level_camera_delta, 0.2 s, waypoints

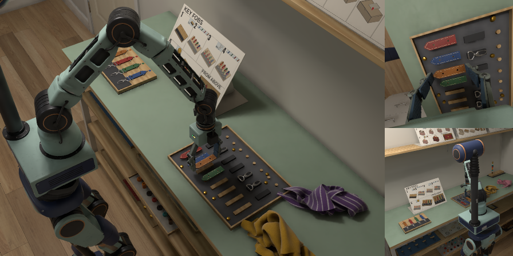R 41 1308 1096, 0 100 0, 82 0 58, 93. Base. Camera 2211, 0 72 69, 100 0 0

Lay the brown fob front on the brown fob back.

R500493500500500500492 B500500500
